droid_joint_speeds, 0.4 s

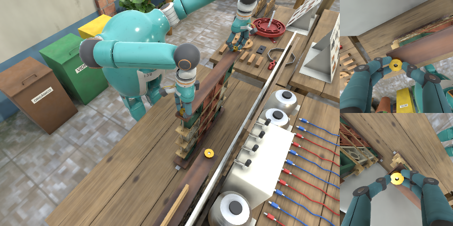R joints 125 48 -101 61 -57 96 61, 543 -175 485, 0 -1 -100, -90 45 0, 19, tips 0 -19 145, 12 17 146, -12 18 147. L joints 118 75 -85 93 -64 101 -60, 442 274 485, 0 1 -100, -24 -97 -1, 19, tips 0 19 145, 12 -18 146, -12 -16 146. Torso joints 485. Base. Camera 839 -498 1049, -46 40 -80, 68 73 -3

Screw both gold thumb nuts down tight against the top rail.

[0.12, -0.01, -0.25, 0.02, 0.19, -0.09, 1.99, 0.97, 0.000, 0.009, -0.005, 0.000, -0.005, -0.003, 0.000, -0.005, -0.003, -0.15, 0.01, 0.22, 0.03, -0.07, 0.07, -2.03, 0.97, 0.000, -0.005, -0.001, 0.000, 0.002, 0.000, 0.000, 0.000, 0.000, 0.000, 0.000, 0.000, 0.000]
